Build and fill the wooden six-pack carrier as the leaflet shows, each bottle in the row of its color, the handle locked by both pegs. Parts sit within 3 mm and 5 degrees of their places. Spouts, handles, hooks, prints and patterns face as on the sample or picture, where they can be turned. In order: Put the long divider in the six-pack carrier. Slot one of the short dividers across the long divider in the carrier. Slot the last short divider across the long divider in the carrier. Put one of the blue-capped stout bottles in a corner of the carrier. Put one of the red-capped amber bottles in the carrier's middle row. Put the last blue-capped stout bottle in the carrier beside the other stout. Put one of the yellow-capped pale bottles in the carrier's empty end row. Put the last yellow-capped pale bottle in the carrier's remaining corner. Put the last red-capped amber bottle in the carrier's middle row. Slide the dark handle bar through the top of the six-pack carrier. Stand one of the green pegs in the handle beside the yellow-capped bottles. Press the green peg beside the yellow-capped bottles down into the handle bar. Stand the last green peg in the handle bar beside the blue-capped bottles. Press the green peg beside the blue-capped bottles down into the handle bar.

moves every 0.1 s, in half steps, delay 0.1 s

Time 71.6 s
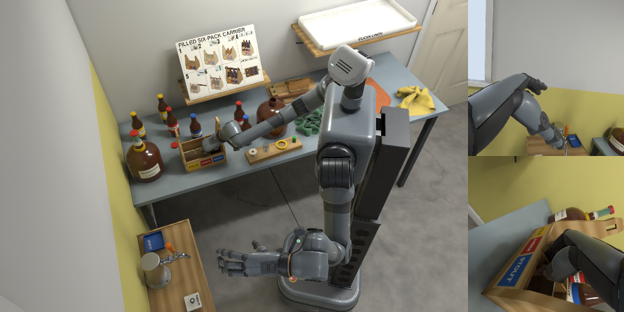C551 R449876558479591536409494460000t517537623i524552625m506552624r487542557e564805563 L493756366442556560582534546096t517513622i529394623m506393625r482393621e575810391

hold
Rt501507498i500495498m500497498
Rt500499500i500499500m500499500
Ri500501500m500501500
Rt500499500i500502500m500502500
Rt500499500i500503500m500503500
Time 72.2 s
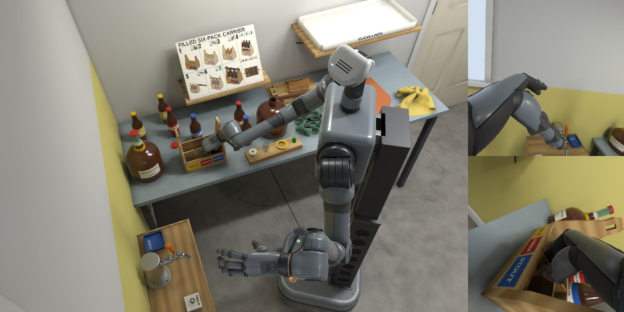C551 R449876558479591536409494460002t517535623i524553625m506553625r487542557e564805563 L493756366442556560582534546096t517513622i529394623m506393625r482393621e575810391

Rt500498500i500503500m500503500
Rt500492500i501510500m500510500r500499504
Rt500493500r500498506
Rt500497500r500498506
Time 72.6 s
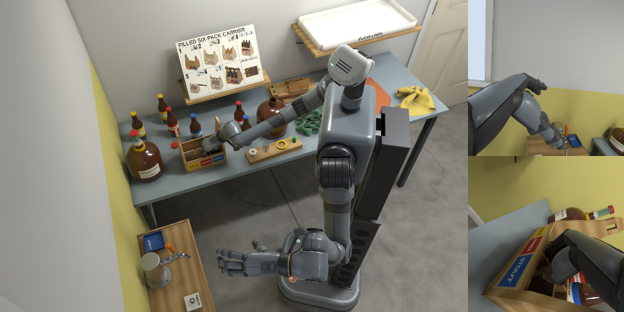C551 R449877558479591536409494460017t517528623i525562625m506562625r487541560e564805563 L493756366442556560582534546096t517513622i529394623m506393625r482393621e575810391

Rt500501500r500500505
Rr500500504
hold
hold
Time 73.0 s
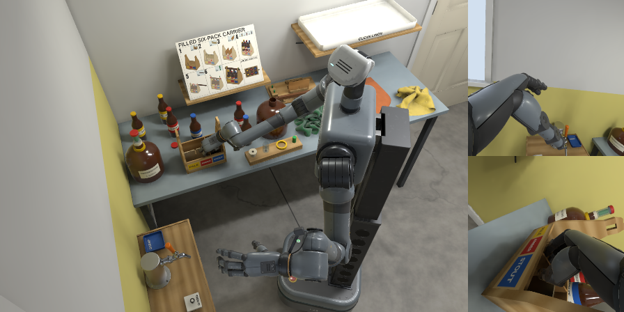C551 R449877558479591536409494460018t517529623i525565625m506564625r487540566e564805563 L493756366442556560582534546096t517513622i529394623m506393625r482393621e575810391

hold
hold
hold
R500488500
R500470500
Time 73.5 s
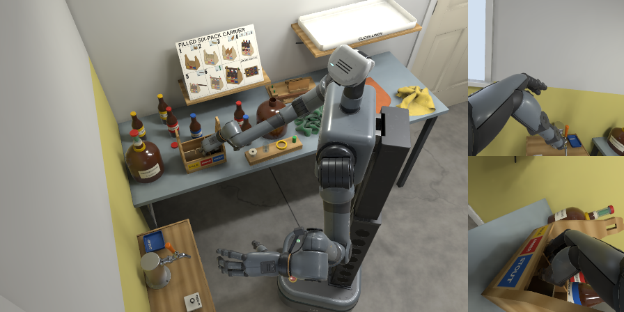C551 R449877558479591536409494460018t517529623i525565625m506564625r487540566e564805563 L493756366442556560582534546096t517513622i529394623m506393625r482393621e575810391

R500442500
R501416502
R500398500
R499392498
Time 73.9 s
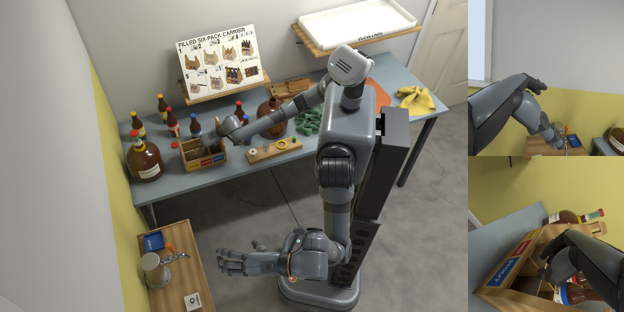C551 R449865558478591535409494460018t517529623i525565625m506564625r487540566e567802568 L493756366442556560582534546096t517513622i529394623m506393625r482393621e575810391

R499388498
R500386500500500500500
R504388501e496464537
R510388505500502500500
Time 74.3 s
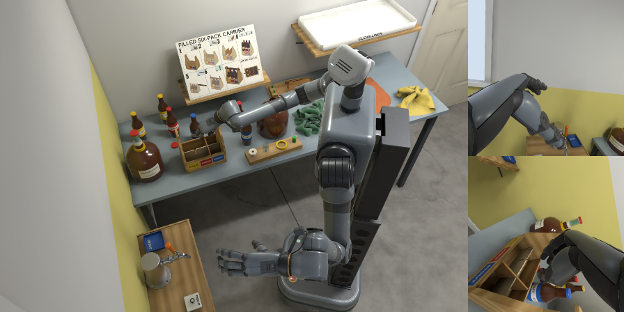C551 R450841558478591535409493460018t517529623i525565625m506564625r487540566e567797576 L493756366442556560582534546096t517513622i529394623m506393625r482393621e575810391

R524396513500510500500
R541406520499518498500
R562426532499526498500
R580450540499532498500
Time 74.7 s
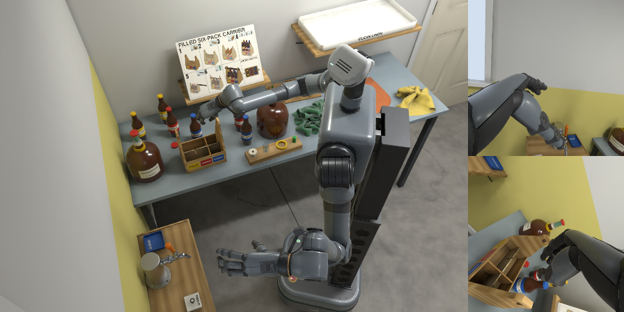C551 R454819560480591536406493466018t517529623i525565625m506564625r487540566e569791583 L493756366442556560582534546096t517513622i529394623m506393625r482393621e575810391

R590478547501536497500
R593498548501540497500
R595510549499540498500
R595514549499540498500
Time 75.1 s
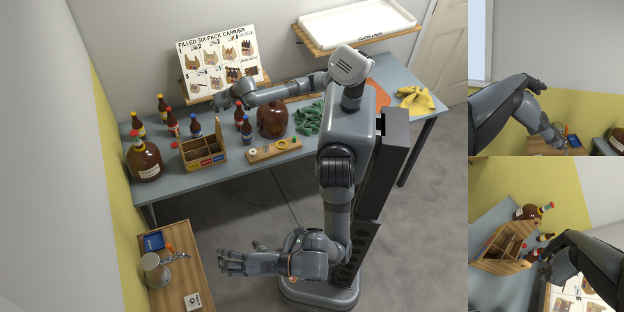C551 R476812571492591540400494494018t517529623i525565625m506564625r487540566e586792587 L493756366442556560582534546096t517513622i529394623m506393625r482393621e575810391

R594516550501540497500
R594516550501540497500e572498500
R595516549499540498500
R595516549499540498500
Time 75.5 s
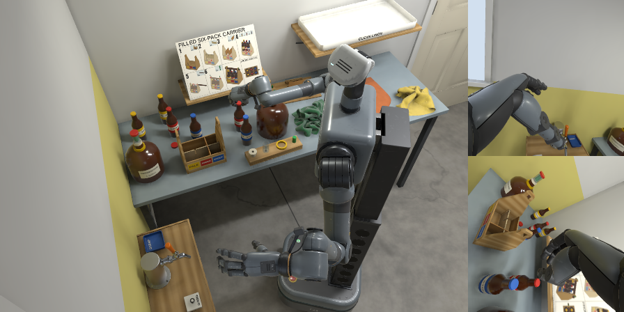C551 R494815580503591541402495519018t517529623i525565625m506564625r487540566e598792587 L493756366442556560582534546096t517513622i529394623m506393625r482393621e575810391

R594516550501540497500
R594516552501540497500
R596516551499540498500
R596516551499540498500
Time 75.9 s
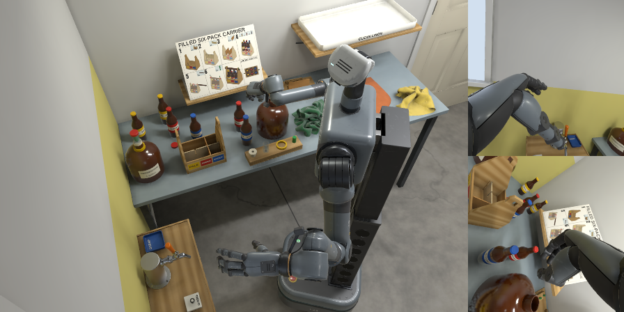C551 R517818592517592537413496550018t517529623i525565625m506564625r487540566e618791582 L493756366442556560582534546096t517513622i529394623m506393625r482393621e575810391

R596516551499540498500e567490473
R596516551499540498500e564488470
R597516553499540498500
R594516552499540498500
